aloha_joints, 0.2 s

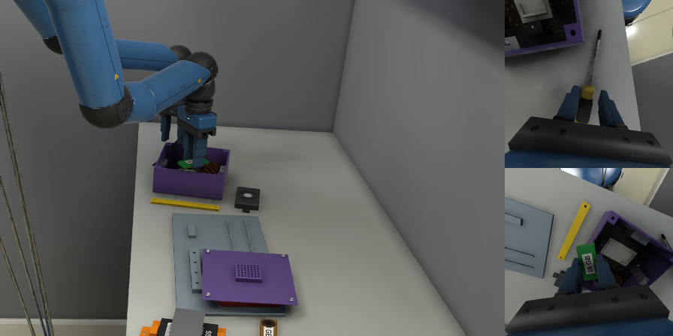R joints -22 14 84 -1 -98 23, 494 -53 99, 0 -1 -100, 3 100 -1, 29. L joints -3 28 54 0 -82 32, 592 186 49, 0 0 -100, -49 87 0, 38. Torso joints 842. Base. Camera -377 -1256 735, 61 69 -40, 78 -62 11
[-0.059, 0.487, 0.948, -0.004, -1.433, 0.567, 0.40, -0.380, 0.251, 1.464, -0.009, -1.717, 0.404, 0.30, 0.842, 0.000, 0.000, 0.000]

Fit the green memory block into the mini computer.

[-0.059, 0.486, 0.948, -0.004, -1.433, 0.566, 0.40, -0.447, 0.348, 1.301, -0.004, -1.652, 0.117, 0.00, 0.842, 0.000, 0.000, 0.001]
